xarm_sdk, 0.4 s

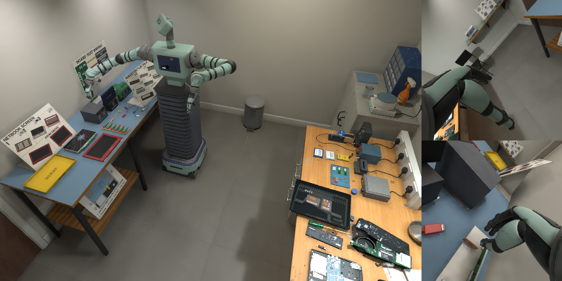R 276 -708 91, 0 1 -100, 100 -3 0, 15, tips 13 26 104, 20 53 105, 6 53 106. L 479 342 344, 0 0 -100, -100 0 0, 81, tips 13 10 103, 18 -89 104, 3 -89 105. Base. Camera 1769 925 1413, -68 -24 -70, -31 95 -2
right.set_servo_cartesian([275.9, -708.2, 90.7, 179.8, -0.4, 88.5])
right.set_gripper_position(156)
right.move_thumb(12.6, 25.6, 104.5)
right.move_index(20.3, 53.0, 105.4)
right.move_middle(5.6, 53.0, 105.7)
left.set_servo_cartesian([479.2, 342.1, 343.9, 179.9, 0.0, -90.0])
left.set_gripper_position(850)
left.move_thumb(12.7, 10.3, 103.3)
left.move_index(17.8, -89.0, 104.3)
left.move_middle(3.4, -89.5, 105.3)
base.move(0.0, 0.0, 0.0)

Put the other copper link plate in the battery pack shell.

right.set_servo_cartesian([275.9, -710.0, 53.5, 179.8, 0.1, 88.3])
right.move_thumb(12.7, 25.6, 104.5)
right.move_index(20.3, 53.1, 105.4)
right.move_middle(5.5, 52.1, 105.7)
left.set_servo_cartesian([479.5, 341.9, 343.5, 179.9, 0.0, -90.0])
base.move(0.1, -0.1, 0.0)
